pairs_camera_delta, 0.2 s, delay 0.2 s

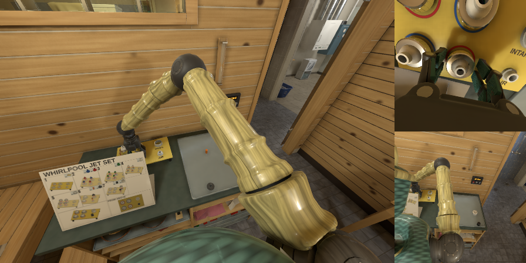R -384 155 855, 0 76 65, 95 -20 23, 67. Base. Head -22 40. Camera 754, 0 -77 -64

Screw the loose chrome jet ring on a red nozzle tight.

position x=+0 y=+0 z=+0 rotation rx=+0.0 ry=-37.1 rz=-31.1 | base forward=+0 left=+0 turn_left=+0.0 | head pan=+0.1 tilt=+0.0
